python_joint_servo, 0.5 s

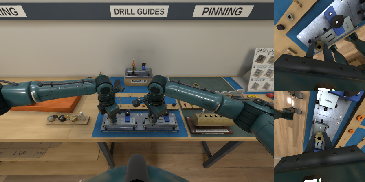R joints 65 26 -77 96 68 -94 129, 447 -77 75, 0 0 -100, 88 48 0, 28. L joints 80 35 -96 101 80 -80 -163, 445 123 76, 1 -1 -100, -77 -63 0, 28. Torso joints 462. Base. Head 0 41. Camera 113 0 547, 75 0 -66, 0 -100 0
right.servo_j([1.137, 0.449, -1.342, 1.681, 1.184, -1.640, 2.247])
right.gripper.move(0.028)
left.servo_j([1.401, 0.603, -1.680, 1.756, 1.389, -1.388, -2.850])
left.gripper.move(0.028)
torso.move(0.462)
base.move(0.000, 0.000, 0.000)
head.move(0.001, 0.722)

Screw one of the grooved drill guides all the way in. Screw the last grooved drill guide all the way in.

right.gripper.move(0.040)
left.servo_j([1.402, 0.602, -1.681, 1.754, 1.390, -1.388, -2.875])
left.gripper.move(0.041)
head.move(-0.001, 0.719)
